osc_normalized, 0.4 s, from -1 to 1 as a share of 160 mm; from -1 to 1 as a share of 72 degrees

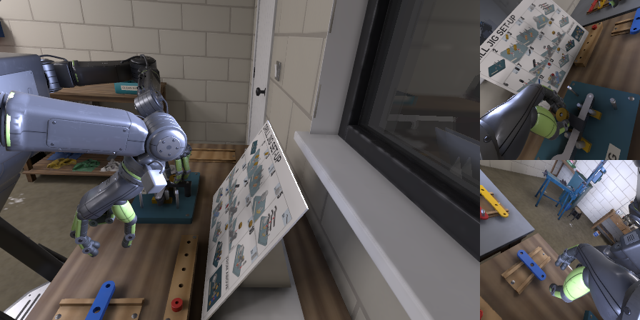R 441 -341 125, -1 0 -100, -97 -26 1, 37, tips 15 21 125, 24 73 125, 7 73 125, -10 40 66, -21 39 59. L 497 -20 86, -1 1 -100, -81 59 1, 21, tips 16 -29 124, 24 -65 125, 6 -66 125, -10 -43 56, -22 -42 51. Base. Camera 638 -717 478, 7 90 -43, 100 -5 6

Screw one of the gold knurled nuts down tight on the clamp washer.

[-0.003, -0.001, 0.001, 0.000, 0.000, 0.000, 0.23, 0.000, 0.000, 0.000, 0.000, 0.000, 0.000, 0.000, 0.000, 0.000, 0.000, 0.000, 0.000, 0.000, 0.000, 0.000, 0.005, 0.003, -0.001, 0.001, -0.005, -0.422, 0.89, -0.002, -0.061, -0.037, -0.008, 0.034, -0.012, 0.000, 0.027, -0.014, 0.000, 0.000, 0.000, 0.000, 0.000, 0.000, 0.000, 0.000, 0.000]
